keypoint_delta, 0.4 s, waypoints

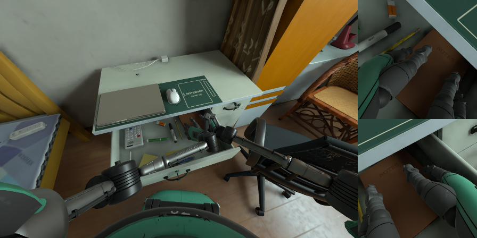R 112 603 366, -67 72 17, 47 23 85, 33, tips 69 88 87, 32 132 108, 6 140 115, -22 133 109, -46 111 95. L 115 590 367, 45 63 64, 89 -36 -27, 34, tips 69 -88 87, 32 -133 108, 6 -140 115, -21 -133 109, -46 -111 94. Base. Head 4 46. Camera 1262, -1 81 59, 100 1 0

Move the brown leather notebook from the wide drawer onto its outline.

R492501497496497495500500503t501500500i500500500m497502498r503496503l501498502 L493502497520468504519483510t500500500i500499498m497498498r502505504l502502503 B500500500
